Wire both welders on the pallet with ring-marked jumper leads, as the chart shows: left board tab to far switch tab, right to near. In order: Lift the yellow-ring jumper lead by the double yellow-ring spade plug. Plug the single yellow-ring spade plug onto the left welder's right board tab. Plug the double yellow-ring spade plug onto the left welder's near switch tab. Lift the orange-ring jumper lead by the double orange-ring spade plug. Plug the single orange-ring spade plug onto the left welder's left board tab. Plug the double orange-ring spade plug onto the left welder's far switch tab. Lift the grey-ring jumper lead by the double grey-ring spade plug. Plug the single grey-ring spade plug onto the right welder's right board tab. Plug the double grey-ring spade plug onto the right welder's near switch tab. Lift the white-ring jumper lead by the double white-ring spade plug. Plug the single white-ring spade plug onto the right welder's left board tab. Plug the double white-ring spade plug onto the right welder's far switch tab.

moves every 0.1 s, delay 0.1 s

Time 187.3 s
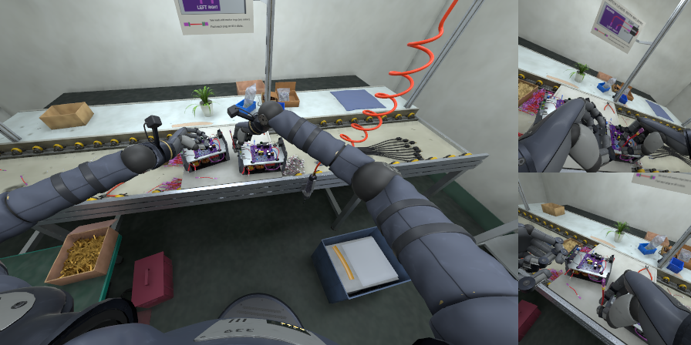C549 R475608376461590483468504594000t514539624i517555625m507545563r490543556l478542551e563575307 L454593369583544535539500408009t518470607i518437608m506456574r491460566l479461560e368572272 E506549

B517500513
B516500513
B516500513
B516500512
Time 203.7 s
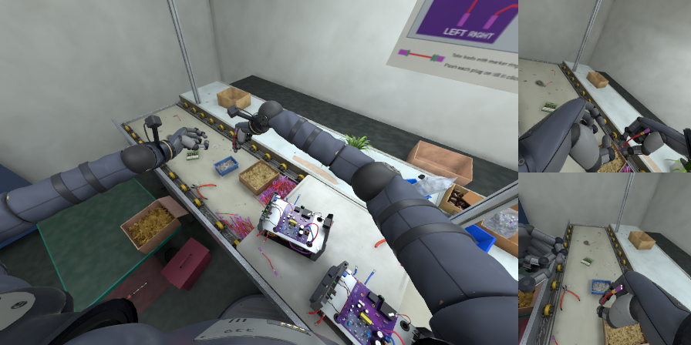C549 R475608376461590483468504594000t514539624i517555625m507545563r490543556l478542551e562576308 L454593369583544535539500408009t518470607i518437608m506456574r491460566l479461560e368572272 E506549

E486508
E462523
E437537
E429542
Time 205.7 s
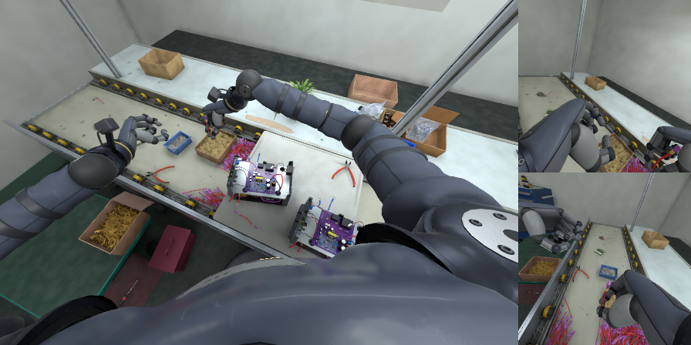C560 R459612352474590465422502563000t514539624i517555625m507545563r490543556l478542551e562582325 L428598345556557560564517425009t518470607i518437608m506456574r491460566l479461560e365577235 E487560

R549513482500488501500 L542518486502500518500
R549513481500488501500 L542518486501501518500e521530524
R549513481499488500500 L542519485501501518500e525529525
R549512482499488500500 L542519485502501517500e530531524
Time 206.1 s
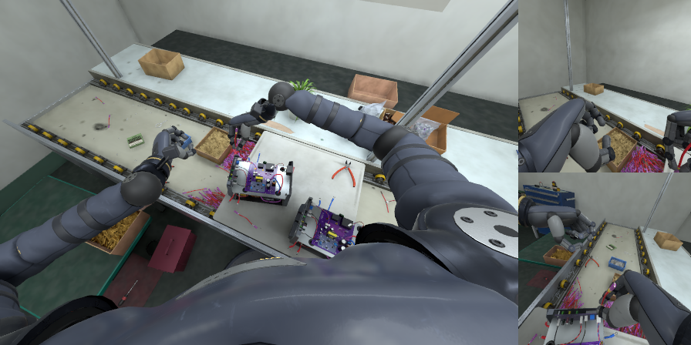C560 R481618343479590461413501549000t514539624i517555625m507545563r490543556l478542551e582584318 L445606338539569562556536425009t518470607i518437608m506456574r491460566l479461560e373590244 E487560

R549512482499488501500 L543520486502501517500e534532523
R548514482499489501500 L542520486501500517500e537530522
R542517484500490501500 L540518487501500517500e537527519
R533520487500492501500 L536517488501501515500e536522516
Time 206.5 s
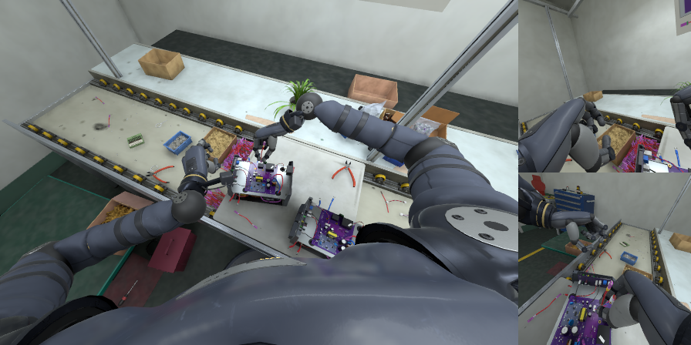C560 R502624335485589458406500533000t514539624i517555625m507545563r490543556l478542551e598583309 L463615332520575563544551426009t518470607i518437608m506456574r491460566l479461560e387604254 E487560

R519521493499495500500 L529514490501501512500e529517512
R506519498 L521510492501500509500e523511509
R499512500 L511506496500500505500
hold
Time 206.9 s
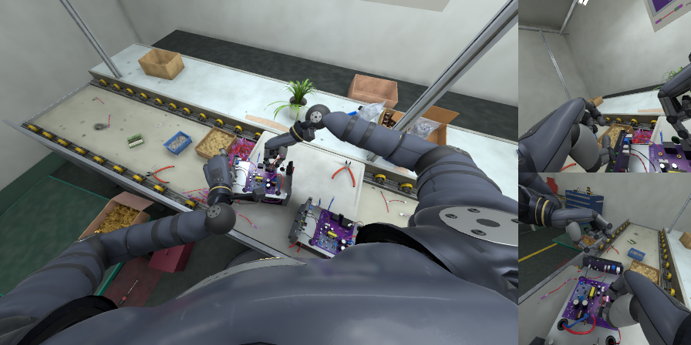C560 R509632333487589456404500527000t514539624i517555625m507545563r490543556l478542551e603585303 L474620328508576564535558427009t518470607i518437608m506456574r491460566l479461560e400612259 E487560

hold
hold
hold
hold
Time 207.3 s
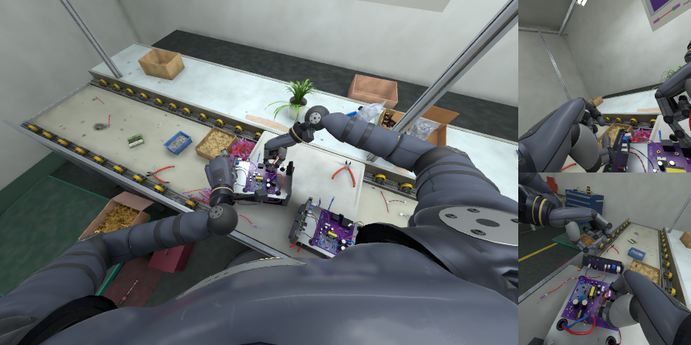C560 R509633333488589456404500527000t514539624i517555625m507545563r490543556l478542551e603585304 L475621328508576564534559426009t518470607i518437608m506456574r491460566l479461560e401612260 E487560

L500500500
hold
R500500500
hold
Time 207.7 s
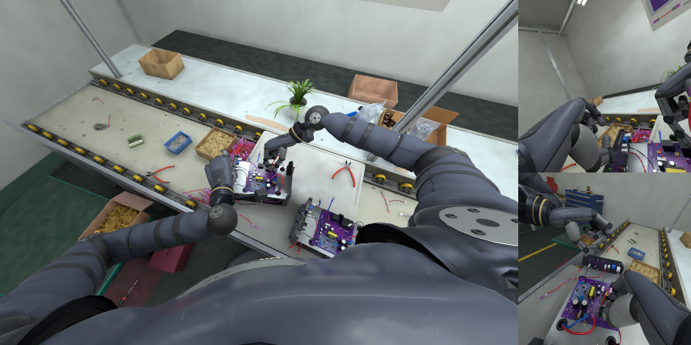C560 R509633333488589456404500527000t514539624i517555625m507545563r490543556l478542551e603585303 L475621328508576564534559426009t518470607i518437608m506456574r491460566l479461560e401612260 E487560

hold
hold
hold
hold
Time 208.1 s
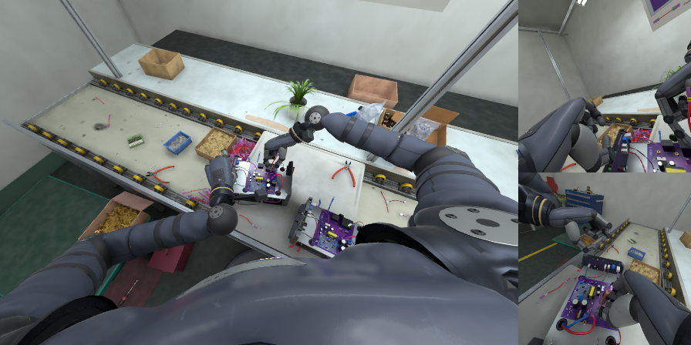C560 R509633333488589456404500527000t514539624i517555625m507545563r490543556l478542551e603585303 L475621328508576564534559426009t518470607i518437608m506456574r491460566l479461560e401612260 E487560

hold
Li499499501
Lt500506507i498492509
Lt501520516i497476516
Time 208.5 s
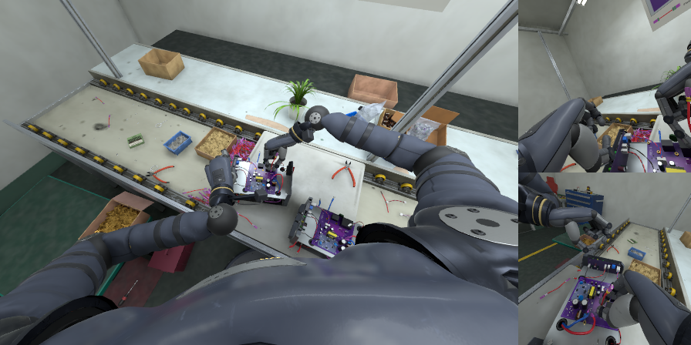C560 R509633333488589456404500527000t514539624i517555625m507545563r490543556l478542551e603585303 L475621328508576564534559426009t518470607i517436609m506456574r491460566l479461560e401612260 E487560

Lt499533516i497468514
Lt498533508i500470505
Lt498522501
Lt498510498i501493498
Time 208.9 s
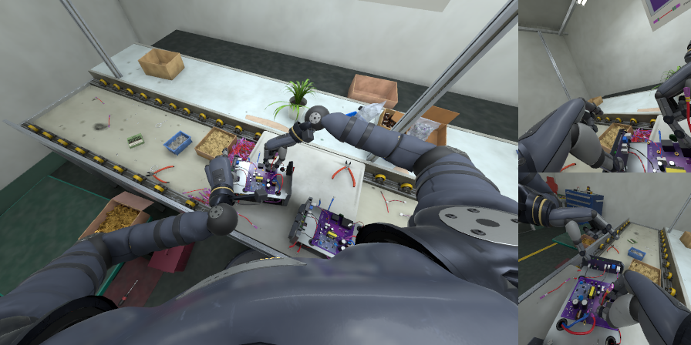C560 R509633333488589456404500527000t514539624i517555625m507545563r490543556l478542551e603585303 L475621328508576564534559426064t516506624i515398625m506456574r491460566l479461560e401612260 E487560

hold
hold
R500504500500502499500 Lt500490502i500506501
R499508500500503497500 Lt500484502i500512501
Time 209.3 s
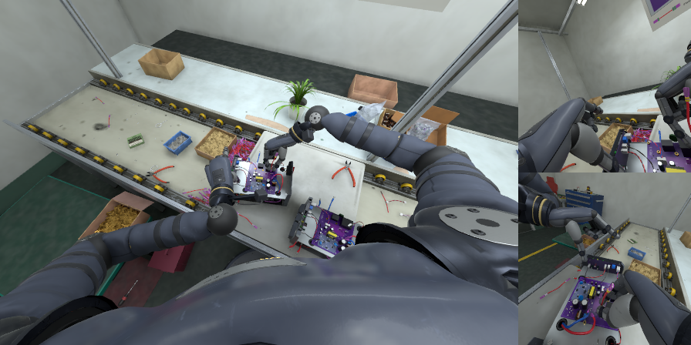C560 R509633333488589456404500528000t514539624i517555625m507545563r490543556l478542551e603585303 L475621328508576564534559426070t515512623i515398625m506456574r491460566l479461560e401612260 E487560

R499508499501503497500
R499506499501503498500 Lt500493500
R500504499 Li500506499
R500503500 Lt500497498i500509499
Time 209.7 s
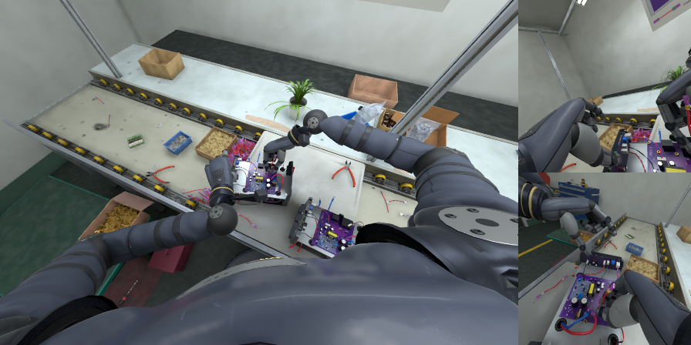C560 R509636333489590457405503532000t514539624i517555625m507545563r490543556l478542551e603585303 L475621328508576564534559426047t515495626i515410626m506456574r491460566l479461560e401612260 E487560

R500503500 Lt500491500i500510500
R500503500 Lt500489500i500512500
Lt500489500i500512500
Lt500490500i500513500
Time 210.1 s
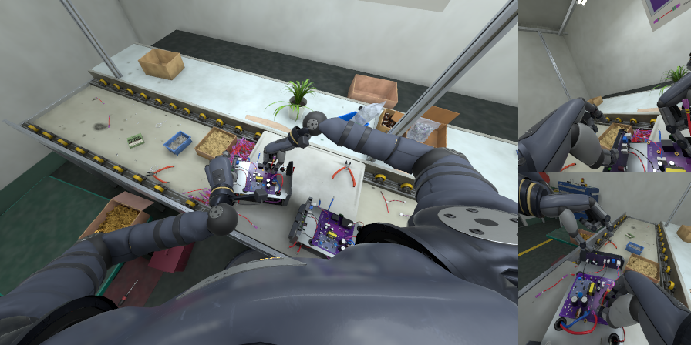C560 R509638333489590457405504532000t514539624i517555625m507545563r490543556l478542551e603586303 L475621328508576564534559426031t515487625i515424626m506456574r491460566l479461560e401612260 E487560

Lt500491500i500512500
Lt500490500i499506500
Lt500489500i500504500
Lt500498499i500505499
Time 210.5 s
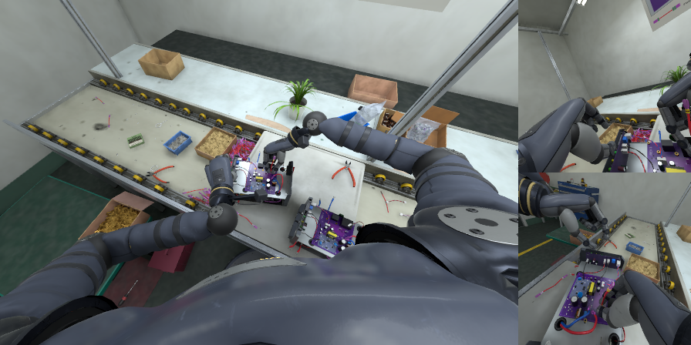C560 R509638333489590457405504532000t514539624i517555625m507545563r490543556l478542551e603586303 L475621328508576564534559426013t515475625i515436626m506456574r491460566l479461560e401612260 E487560

Lt500496499i501508498m500500498r499500498l500500498
R500501500t502516494i502485494m500500501r500500501 Lt500500499i500501500m500500501r500500501l501500500
R500502500t503524489i504477489 Lt500495499i500502499m501500500r499500500l500500499
R499504500t504526488i505475488 Lt501494499i501503499m500500497r500500497l500500498
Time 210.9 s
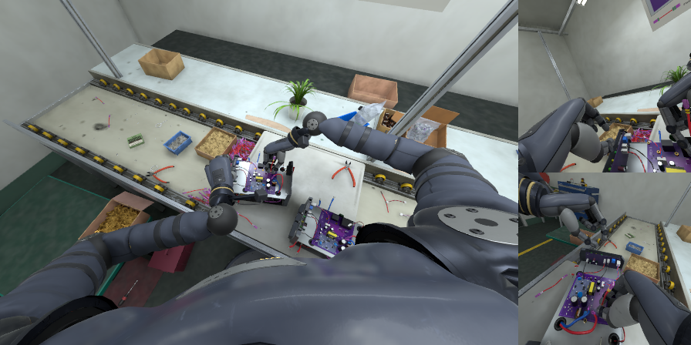C560 R509638333489590458405503532000t514539624i516555625m507545563r490543556l478542551e603586303 L475621328508576564534559426007t515470624i516441625m506456574r490460565l479461559e401612260 E487560

R499505500i505475487r500500499 Lm500500497r500500497l500500497
R500504500m500500499 Lt500502501i499495501m500500502r500500502l500500502
Rt504526488 Lt500502501i499496501m500500503r500500503
Li499495501l500500502
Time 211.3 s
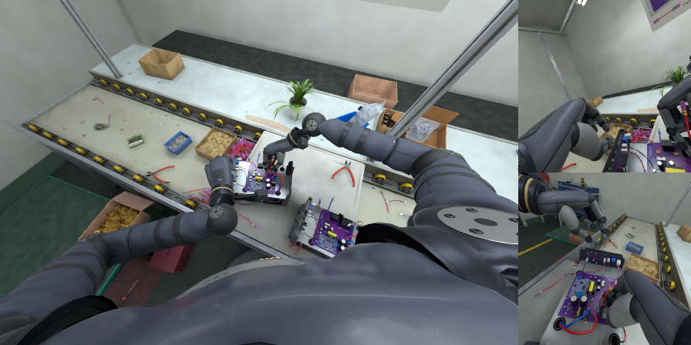C560 R509639333489590458405503532000t514540624i517554625m507545563r490543556l478542551e602587303 L475621328508576564534559426003t515467623i516442625m506456573r490460565l478461558e401612260 E487560

Lt500500501
hold
hold
R500503499
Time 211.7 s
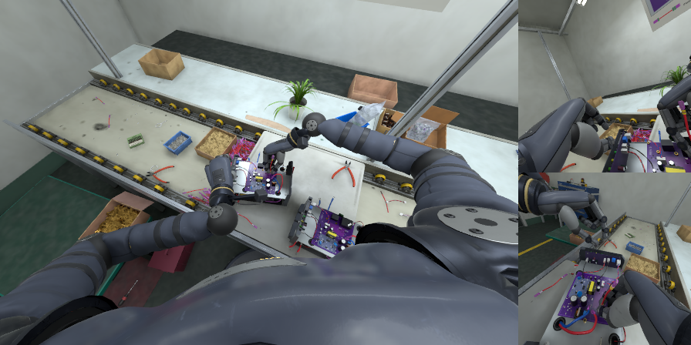C560 R509639333489590458405503532000t514540624i517554625m507545563r490543556l478542551e602587303 L475621328508576564534559426005t515468625i516439625m506456574r490460566l478461559e401612260 E487560

hold
hold
hold
R501505499
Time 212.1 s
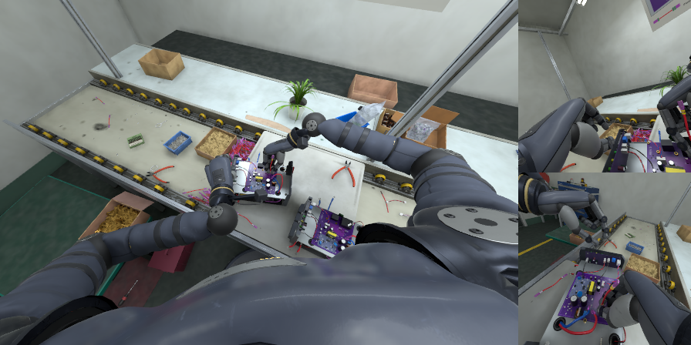C560 R509639333489590458405503532000t514540624i517554625m507545563r490543556l478542551e602587303 L475621328508576564534559426005t515468625i516439625m506456574r490460566l478461559e401612260 E487560

R501506499
R501507499
R501508499499500499500
hold
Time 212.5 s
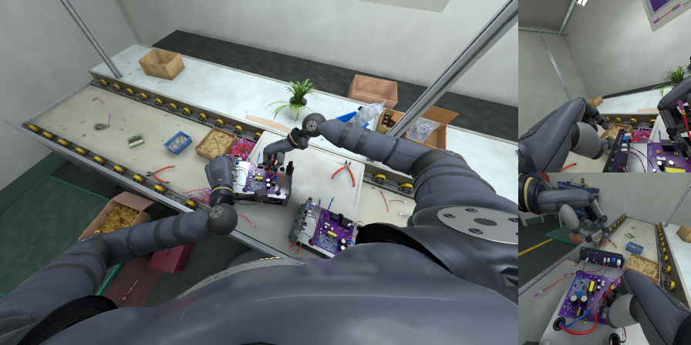C560 R509639333488590458405503532000t514540624i517554624m507545563r490543556l478542551e602587303 L475621328508576564534559426005t515468625i516439625m506456574r490460566l478461559e401612260 E487560

hold
R502509498
R502510498
hold
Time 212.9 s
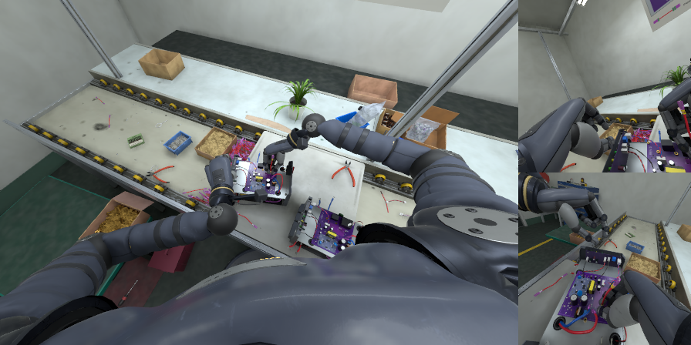C560 R509640333489590457405503532000t514540624i517554624m507545563r490543556l478542551e602587303 L475621328508576564534559426005t515468625i516439625m506456574r490460566l478461559e401612260 E487560

hold
hold
hold
R502505499t503520492i503481492
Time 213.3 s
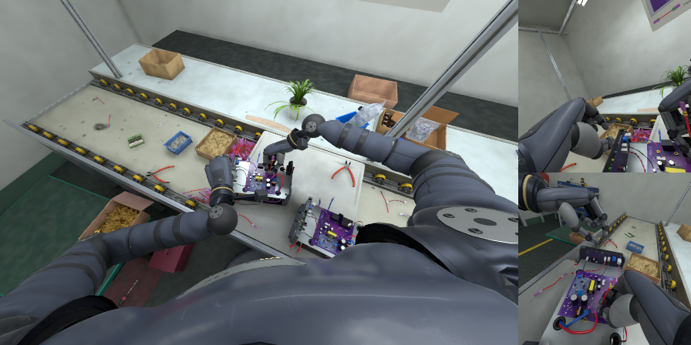C560 R509640333488590457405503532000t514540624i517554624m507545563r490543556l478542551e602587303 L475621328508576564534559426005t515468625i516439625m506456574r490460566l478461559e401612260 E487560

R502504499t501507498i501493498
R502502499t500499500i500501500
R502501499t500498500i500502499
R501501499t500497500i499502499
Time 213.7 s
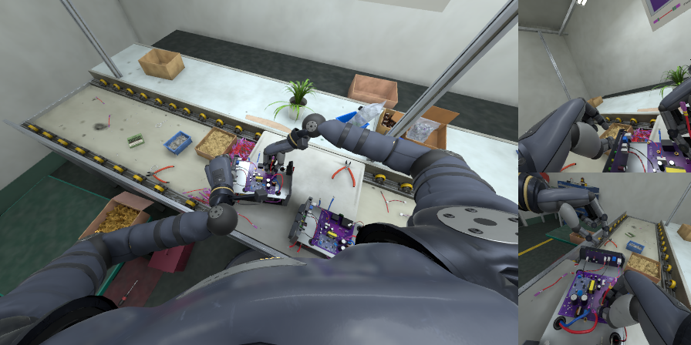C560 R509640333489590457405504532000t514538624i517556625m507545563r490543556l478542551e602587303 L475621328508576564534559426005t515468625i516439625m506456574r490460566l478461559e402612260 E487560

hold
Rt500498500
hold
R501498501t500498500i500501500
R502487505i500502500
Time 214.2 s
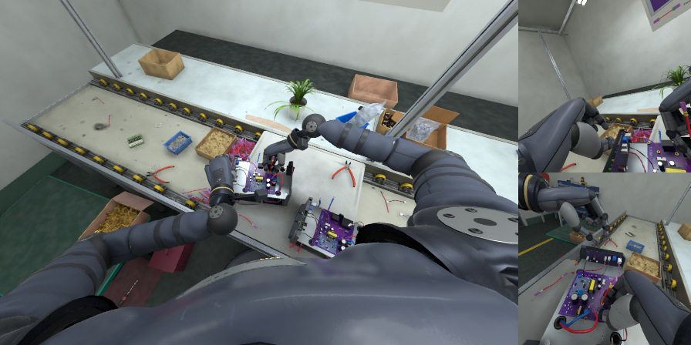C560 R509640332489590457405504532000t514536624i516558624m507545563r490543556l478542551e602587303 L475621328508576564534559426005t515468625i516439625m506456574r490460566l478461559e401612260 E487560

R504474511
R507465520
R510463526t501498500m500499505r500500503l500498504
R511469524497505499500i499501501m500499504r500499504l500499503
